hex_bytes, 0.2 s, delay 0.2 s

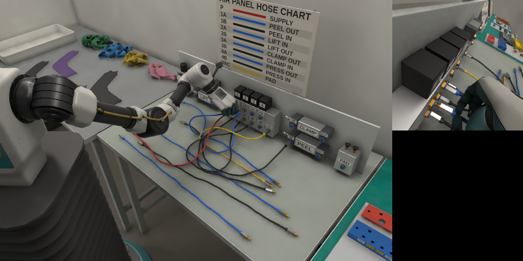R 87 775 1059, 16 97 17, 74 -1 -67, 0, tips 17 37 106, 19 52 108, 6 45 63, -10 43 56, -22 42 51. Base. Camera 854, -5 63 78, 100 7 0

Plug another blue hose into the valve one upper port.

857806811800800800FFF800800800800800800800800800800800800800800800800800800
